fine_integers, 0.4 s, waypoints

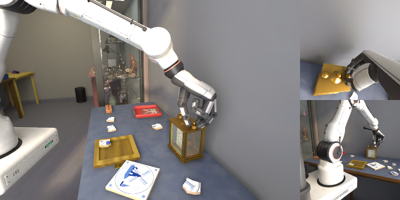R 764 75 157, -1 1 -100, 100 -6 -1, 13, tips 21 49 176, 34 82 178, 9 84 178, -14 59 81, -31 59 73. Base. Camera 627 -439 398, -4 95 -30, 100 4 -1
76422,7541,15696,-22749,-21429,-18,1261,2144,4912,17644,3422,8191,17815,878,8415,17821,-1405,5912,8063,-3092,5903,7290,0,0,0

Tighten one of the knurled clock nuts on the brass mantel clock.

76407,7462,15687,-26335,-17039,33,0,2203,5873,17373,3309,7721,17669,848,7766,17551,-1447,6064,7987,-3037,5883,7289,4,-24,-1
